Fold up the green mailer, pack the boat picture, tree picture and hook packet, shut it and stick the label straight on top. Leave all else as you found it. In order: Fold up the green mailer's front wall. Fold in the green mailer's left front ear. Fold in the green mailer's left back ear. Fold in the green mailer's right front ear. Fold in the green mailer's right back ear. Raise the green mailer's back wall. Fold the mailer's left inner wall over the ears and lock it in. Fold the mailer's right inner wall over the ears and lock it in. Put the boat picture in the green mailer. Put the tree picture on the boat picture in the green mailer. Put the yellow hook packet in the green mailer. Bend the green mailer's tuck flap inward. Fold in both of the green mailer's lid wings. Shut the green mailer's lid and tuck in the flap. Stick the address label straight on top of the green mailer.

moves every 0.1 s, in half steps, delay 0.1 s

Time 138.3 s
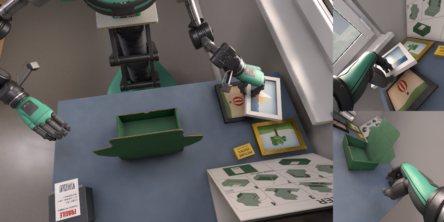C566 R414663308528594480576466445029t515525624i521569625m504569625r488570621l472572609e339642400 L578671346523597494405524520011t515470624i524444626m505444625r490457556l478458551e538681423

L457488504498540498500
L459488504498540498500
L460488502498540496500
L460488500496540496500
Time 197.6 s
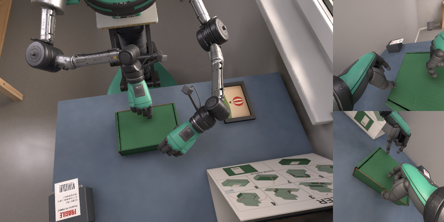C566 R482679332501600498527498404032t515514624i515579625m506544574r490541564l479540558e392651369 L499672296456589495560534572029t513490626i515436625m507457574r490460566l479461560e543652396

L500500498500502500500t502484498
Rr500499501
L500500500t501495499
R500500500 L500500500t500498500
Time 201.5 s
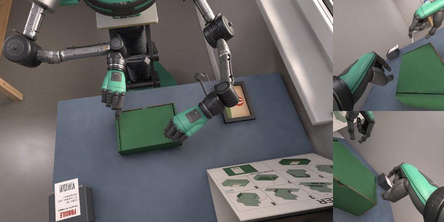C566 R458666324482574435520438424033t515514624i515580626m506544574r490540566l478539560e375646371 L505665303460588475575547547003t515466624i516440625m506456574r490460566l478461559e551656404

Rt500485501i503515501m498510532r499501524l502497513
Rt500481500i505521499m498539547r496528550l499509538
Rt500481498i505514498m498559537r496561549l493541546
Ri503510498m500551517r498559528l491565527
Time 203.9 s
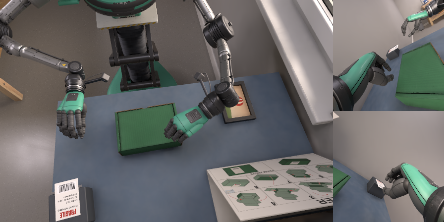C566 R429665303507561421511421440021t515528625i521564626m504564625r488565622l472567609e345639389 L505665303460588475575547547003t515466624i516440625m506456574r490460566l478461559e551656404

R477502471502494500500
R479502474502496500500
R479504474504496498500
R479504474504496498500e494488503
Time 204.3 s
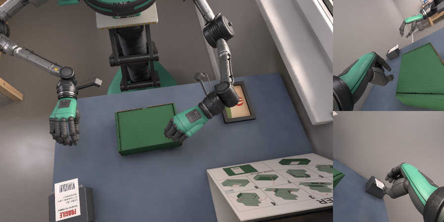C566 R425666297510562423513422439020t515529624i521564626m504564625r488564622l472567609e343637391 L505665303460588475575547547003t515466624i516440625m506456574r490460566l478461559e551656404

R477504471502496498500e494486503
R479502472502496498500
R479504474504494500500
R479502474504494500500
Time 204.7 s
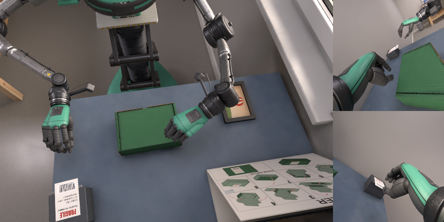C566 R421667292513564424513423438020t515529624i521564626m504564625r488564622l472567609e342635391 L505665303460588475575547547003t515466624i516440625m506456574r490460566l478461559e551656404

R477504473502496498500
R479504472502496498500
R479504472502496498500
R479502472502496498500
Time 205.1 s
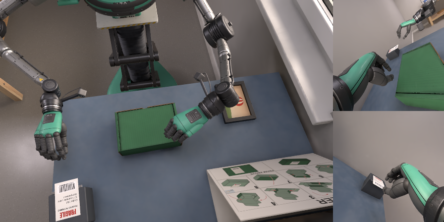C566 R417668286516566426516425436020t515529624i521564626m504564625r488564622l472567609e342635392 L505665303460588475575547547003t515466624i516440625m506456574r490460566l478461559e551656404

R479502474502496500500
R482502480502496500500
R491500489
hold
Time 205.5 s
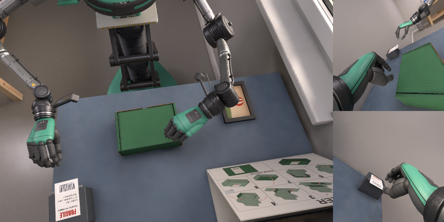C566 R413668281519567428517425436020t515529624i521564626m504564625r488564622l472567609e342634392 L505665303460588475575547547003t515466624i516440625m506456574r490460566l478461559e551656404

hold
hold
hold
R503520486486500497500
R507542473471500493500
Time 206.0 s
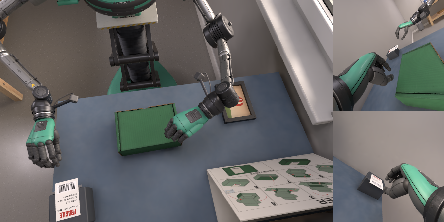C566 R413668281519567428517425436020t515529624i521564626m504564625r488564622l472567609e342634392 L505665303460588475575547547003t515466624i516440625m506456574r490460566l478461559e551656404

R509560467463500490500e545568476
R510556465463500490500
R512544463471498493500
R514530463482498494500
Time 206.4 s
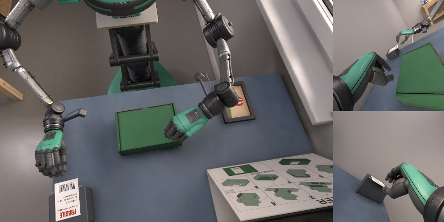C566 R414677274521548415512413453020t515529624i521564626m504564625r488564622l472567609e349645388 L505665303460588475575547547003t515466624i516440625m506456574r490460566l478461559e551656404

R514514459490500497500
R512506459t500503500i500496500m500497500r500497500l500497500
R507500471t500505500i500493500m500495500r500494500l500494500
R502498484t500505500m500494500
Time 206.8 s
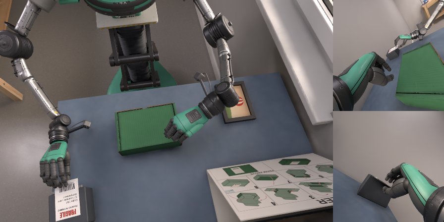C566 R417681265523540411510408461017t515530624i521562626m504563626r488563622l472565609e359651382 L505665303460588475575547547003t515466624i516440625m506456574r490460566l478461559e551656404

Rt500505500i500493500m500494500r500494500l500494500
Rt500504500i500493500m500494500r500494500l500494500
Rt500504500i500493499m500494500r500494500l500494500
Rt500505500m500494500r500495499l500494500
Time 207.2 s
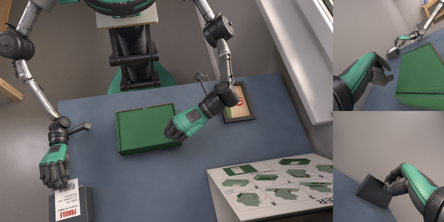C566 R417681264523540411510409461003t515536624i521554626m504555626r488555622l472557610e361651381 L505665303460588475575547547003t515466624i516440625m506456574r490460566l478461559e551656404

Rt500503500
Rt500505498i500495499m500499499r500494500l501494500
Rt501511496i500492498m500498498
Rt501514494i499490496m501497497
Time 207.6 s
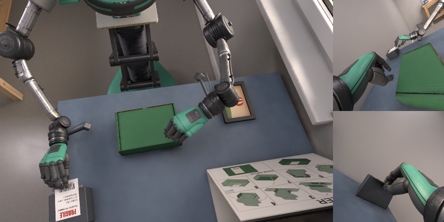C566 R417681264523540411510408461000t515538625i521552626m504553626r487550622l472551610e361651381 L505665303460588475575547547003t515466624i516440625m506456574r490460566l478461559e551656404

Rr501496498
Rt501515495i499490496m500496498
Rr501496498
Rm500497499
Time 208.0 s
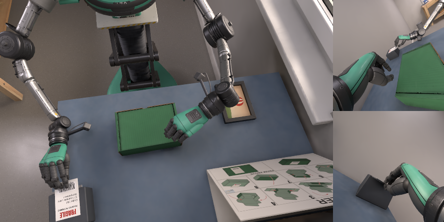C566 R417681264523540411510408461000t515539624i521551626m504551625r487549622l473549610e361651381 L505665303460588475575547547003t515466624i516440625m506456574r490460566l478461559e551656404

hold
R499500508
R496492520
R495484532
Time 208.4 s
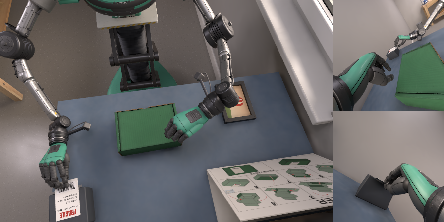C566 R417680264523540411510408461000t515539624i522551626m504551625r487549622l473549610e360651381 L505665303460588475575547547003t515466624i516440625m506456574r490460566l478461559e551656404

R492474543
R487464549
R488460543
R490456537m500495498e459470524
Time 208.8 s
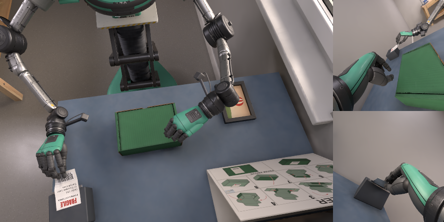C566 R415675273523540411510408461000t515540624i522550626m504552625r488545621l473549610e353649386 L504665304460588475575547547003t515466624i516440625m506456574r490460566l478461559e551656404

R490444535
R494434536
R502432538
R522444540500500500500
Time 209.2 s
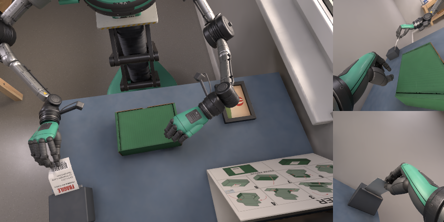C566 R414666279523541411510409461000t515540624i522550626m504552625r488545621l473549610e345643391 L505665303460588476575547547003t515466624i516440625m506456574r490460566l478461559e551656404

R548464545500502500500
R574482548
R587494551500502500500e522514478
R595498554500502500500e533518469
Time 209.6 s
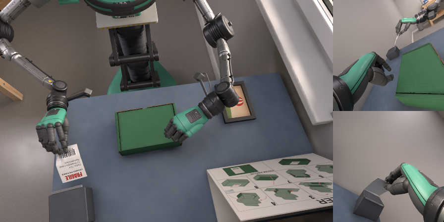C566 R422658288522541411510409461000t515540624i522550626m504552625r488545621l473549610e344642392 L505665303460588475575547547003t515466624i516440625m506456574r490460566l478461559e551656404

R595500554500504500500e540524466
R595500554e548530467
R595500554500502500500e554534467
R595500554500502500500e560534468
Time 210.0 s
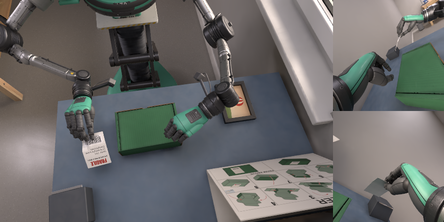C566 R443658300520541411509409460000t515540624i522550626m504552625r488545621l473549610e351646386 L505665303460588475575547547003t515466624i516440625m506456574r490460566l478461559e551656404

R595500554500502500500e568536469
R595500554500502500500e573534469
R595500554500502500500e581534472
R595500554500504500500e587534477
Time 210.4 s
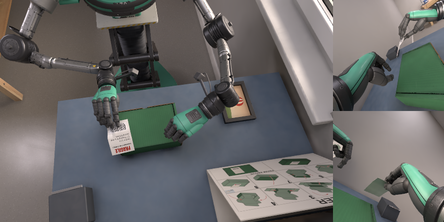C566 R462658311519541411508409460000t515540624i522550626m504552625r488545621l473549610e364653380 L505665303460588475575547547003t515466624i516440625m506456574r490460566l478461559e551656404

R595498554e590532481
R576500544e574524487
R540500524
R509500507
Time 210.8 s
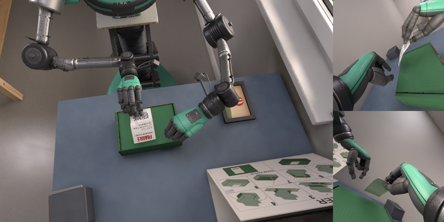C566 R478658319517541410508409460000t515540624i522550626m504552625r488545621l473549610e381659376 L505665303460588476575547547003t515466624i516440625m506456574r490460566l478461559e551656404

hold
hold
R500508500500502498500
R500518498500504496500
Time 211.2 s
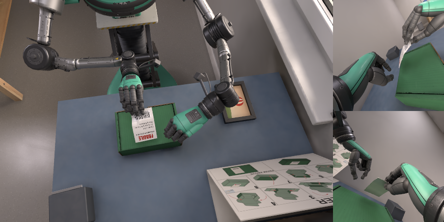C566 R479658320517541410508409460000t515540624i522550626m504552625r488545621l473549610e382660376 L504665303460588475575547547003t515466624i516440625m506456574r490460566l478461559e551656404

R498526498501504494500t501512495i498491497m501494497
R498526498
R498526500500502498500
R500526504498502498500
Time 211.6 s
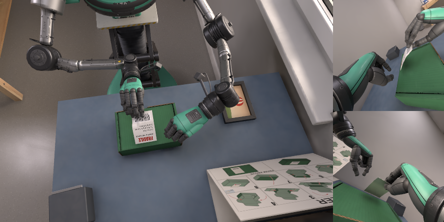C566 R479663320516541410504409460000t515540624i521550626m504551625r488545621l473549610e383662377 L505665303460588475575547547003t515466624i516440625m506456574r490460566l478461559e551656404

R499532514494500497500
R496536522490500497500e501512510
R494536521488500499500
R496530516490500499500
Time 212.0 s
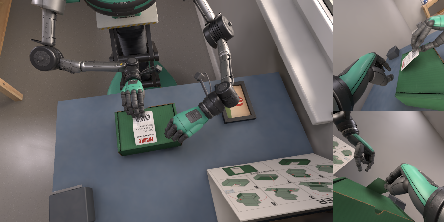C566 R478669322516536408502407464000t515540624i521550626m504551625r488545621l473549610e384665379 L505665303460588475575547547003t515466624i516440625m506456574r490460566l478461559e551656404

R499520510494500499500
hold
hold
hold
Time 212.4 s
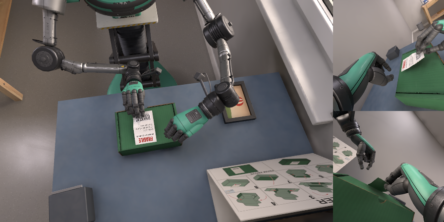C566 R478672324517533407502406467000t515540624i521550626m504551625r488545621l473549610e384666380 L505665303460588475575547547003t515466624i516440625m506456574r490460566l478461559e551656404

hold
L464508496500498500500
R498500502500498500500 L426516492500496500500
R496500504 L403522490500494500500
R494500503500496500500 L406520490500494500500e475512489
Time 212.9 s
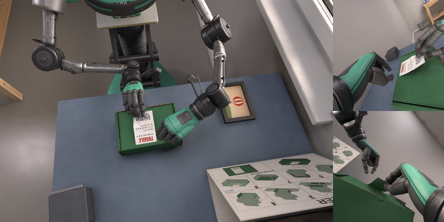C566 R478673324517533407502406467000t515540624i521550626m504551625r488545621l473549610e384666380 L496667302461588475574547548003t515466624i516440625m506456574r490460566l478461559e549657403

L418520494500496500500
L436518496500496500500
R500498500 L464518496
L486518499
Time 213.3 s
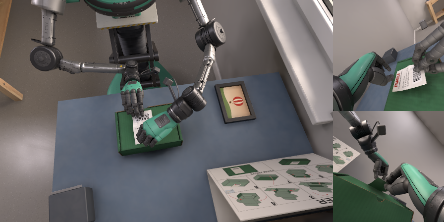C566 R477673325519533407503406467000t515540624i521550626m504551625r488545621l473549610e383666380 L481672301462589474573546551003t515466624i516440625m506456574r490460566l478461559e543659401

L500518500
L500520502
L500520500
Rt501510497i500494498m500497498 L500520500
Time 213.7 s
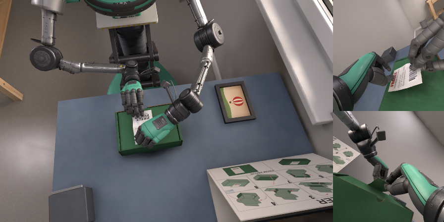C566 R477672325519533407503406467000t515540624i521550626m504551625r488545621l473549610e383666380 L480675301462589474573546551003t515466624i516440625m506456574r490460566l478461559e542661401

Rt500503499i500498499m500499499 L500514500
Rt500499500i500501500m500501500r500501500
Ri500502500m500501500r500502500l500502500 L498508500500500500500t499505501
Rt500499499i500505501m500503500r500503500l500503500
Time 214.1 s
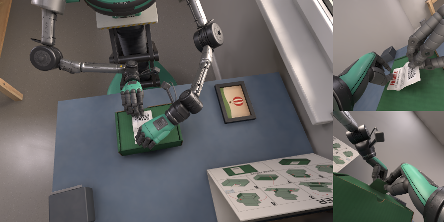C566 R477672325518533407503406467000t514537624i521549625m504551625r488545621l473549610e383666380 L480677301461588473573547551000t516463623i516440625m506456574r490460566l478461559e542662402

Rt501499499i500508502m500503500r500503500l500504500 Lt499506501
Rt501496499i500511501m500507500r500507500l500506500 Lt499507501
Rt501492500i500515501m500510501r500514501l500513500 Lt499507502
Rt501491500i500511499 Lt499508502
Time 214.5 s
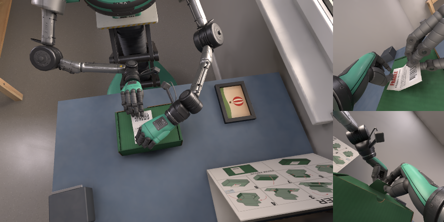C566 R477672325518533407503406467008t514533624i521555627m504557625r488552620l473555610e383666380 L480677301461588473572547550000t515464623i516440625m506456574r490460566l478461559e542662402

Rt501493500i500506499r500509501l500508500
Rt501495500l500504500 Lt499508502
L500508500t499509502
Rt501499501
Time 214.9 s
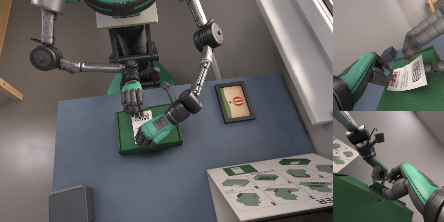C566 R477672325518533407503406467024t514524624i521564625m504563626r488563622l473565610e382666380 L480677301461588473572547550001t515464623i516440625m506456574r490460566l478461559e542662402

Rt502501501 Lt499510502
Rr499501500 Lt499510503
Rt502503500 Lt499511503
hold
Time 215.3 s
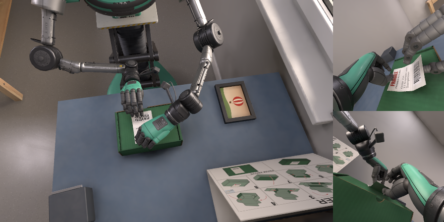C566 R477672325518533407503406467024t515524625i521564625m504563626r488563622l473566610e382666380 L480677301461588473572547550001t515465624i516440625m506456574r490460566l478461559e542662402

Rt501503500 Lt499511502
Lt499512502
Rt501502500
hold
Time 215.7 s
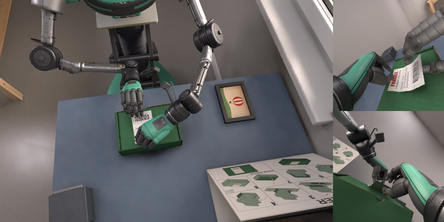C566 R477672325518533407503406467021t515528625i521564625m504563626r487564622l473566610e382666380 L480676301461588473572547550002t515465624i516440625m506456574r490460566l478461559e542662402

Lt498513502
hold
Lt498513502
R502500498 Lt498513502
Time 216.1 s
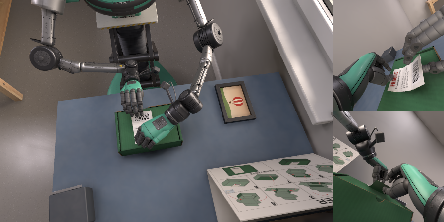C566 R477672325518533407503406467021t515528625i521564625m504563626r487564622l473566610e382666380 L480676301461588473572547550002t515465624i516440625m506456574r490460566l478461559e542662402

Lt498514502
Rt501500499
R502500500
hold
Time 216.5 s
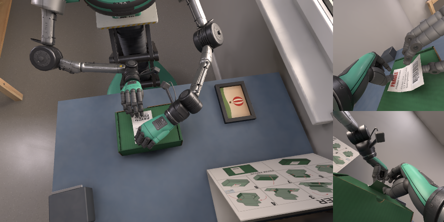C566 R477672325518533407503406467020t515528624i521564625m504563626r487564622l473566610e383666380 L480676301461588473572547550002t515466624i516440625m506456574r490460566l478461559e542662402

hold
Lt499514502
R501500506 L502512498
R498500518t500500501 L502512496
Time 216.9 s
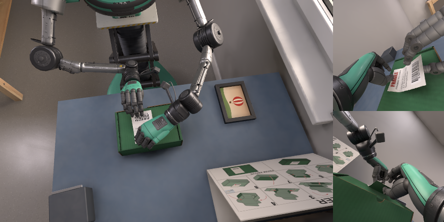C566 R477672325518533407503406467021t515528624i521564625m504563626r487564622l473566610e383666380 L480676301461588473572547550003t515466624i516440625m506456574r490460566l478461559e542662402

R495498530 L503512492t498515501
R494494538 L503512492
R490490539t500502500e490500503 L500514500t495514501
R486480543t500503500e486496503 L500514516t494513502
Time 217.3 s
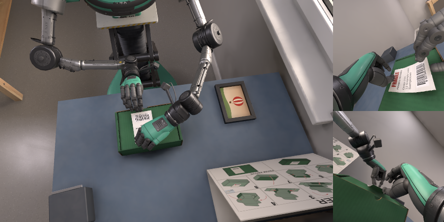C566 R476672331519533407503406467021t515528625i521564625m504563626r487564622l473566610e382667381 L480676300461588473572547550005t518468624i516440625m506456574r490460566l478461559e541661401

R474472538504498502500t500496500i500506500m500506500r500506500l500506500 L499514530t494512502
R458472522512492505500t500490500i500511500m500512500r500511500l500511500 L496512540
R438476498517486508500t500484500i500516500m500516500r501515500l500515500 L494512542t500513503
R424480478523482510500t500485500i500515500m500515500r500515500l500515499 L492512541t502513503
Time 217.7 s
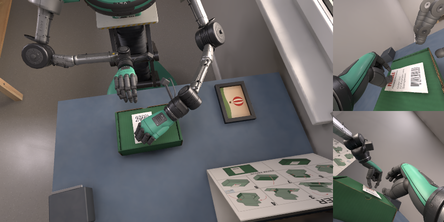C566 R471668337520536409505407464030t515525625i521569625m504569626r487570622l473572610e375665382 L479676304461588473572547550004t510467623i516440625m506456574r490460566l478461559e544663404

R417482465527480513500r500510500e381414524 L492512541t504512503
R415484463529478515500 L492514541t506512503
R415484463531478515500 L494514544t507511503
R415486465531478515500 L492514543t508512503
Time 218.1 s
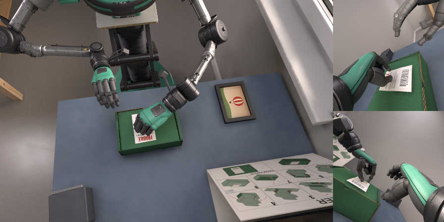C566 R456665332528553420519415450058t515510625i521584625m504584626r487584622l473586609e352650387 L478677311461588472572547550004t509467624i516440625m506456574r490460566l478461559e548665410

R415484463529478515500 L492514543t509513503
R415486463529478515500 L492512541
R419486464529478513500 L492512539t506512502
R427486468527480511500 L492512537
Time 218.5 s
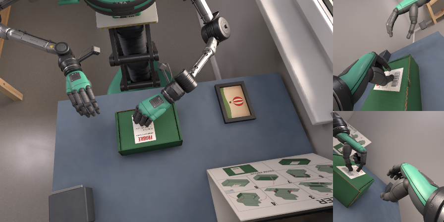C566 R437662325532573440538432438059t515510625i521584625m504584626r487584622l473586609e336632401 L476677320461588473572547550004t516468625i516440625m506456574r490460566l478461559e551667415

R437486471523482510500 L492512535e518502522
R460490482516490506500 L495512528t503511502
L496508520
L499486512t502510502
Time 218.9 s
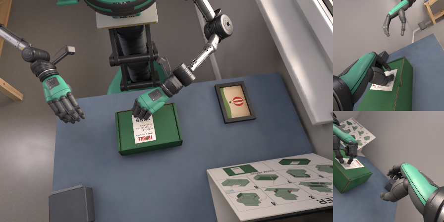C566 R426660321533582453548442434059t515510625i521584625m504584626r487584622l473586609e331625409 L475677326461588473572547550005t517468625i516440625m506456574r490460566l478461559e555667419

R500502500500500500500 L505462507t501512501i499497500
L521448506500496498500t499514500i499491500
L543450514502492496500t497507498i499486500
L564460527505486494500t497507498i500483500
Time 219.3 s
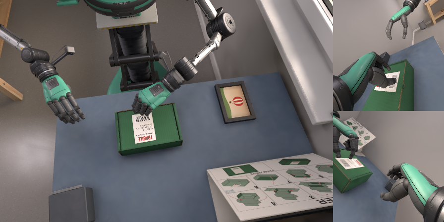C566 R426661320533582453548442433059t515510625i521584625m504584626r487584622l473586609e331625410 L477670328463589473572546552022t518482626i515435625m506456574r490460566l478461559e557665419

L579466532507484495500t498508499i500484500
R502500500 L587472537507484495500i500489500
L587472537507484493500
L586472539507484493500
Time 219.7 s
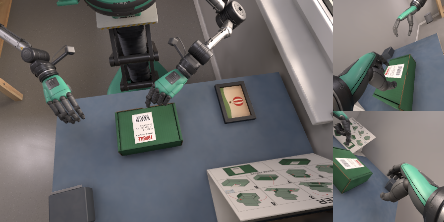C566 R426661320533582453548442433059t515510625i521584625m504584626r487584622l473586609e331625410 L493664334469591473567542561039t515490625i515417625m506456574r490460566l478461559e566658427

L588472539507484493500
L590474539507484493500e547432571
L585476539507484495500
L556484526504490496500
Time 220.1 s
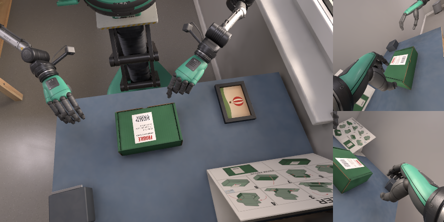C566 R426661320533582453548443433059t515510625i521584625m504584626r487584622l473586609e331625410 L511658342476593473561536570040t515491625i515416625m506456574r490460566l478461559e576648440

hold
L502500500
hold
hold
